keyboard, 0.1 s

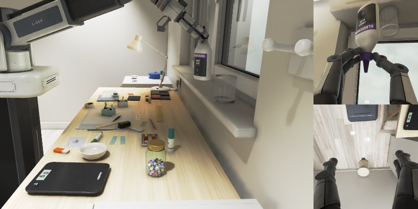R -677 35 554, 0 100 0, 100 0 6, 126, tips 0 -75 146, 12 74 147, -12 74 147. L 148 1 849, 76 64 -11, 14 1 99, 21, tips 0 22 145, 12 -15 147, -12 -17 147. Camera 1191, 1 27 96, 100 -2 0

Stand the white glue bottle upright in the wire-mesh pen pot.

L> d3 r3 s1 e1 x15
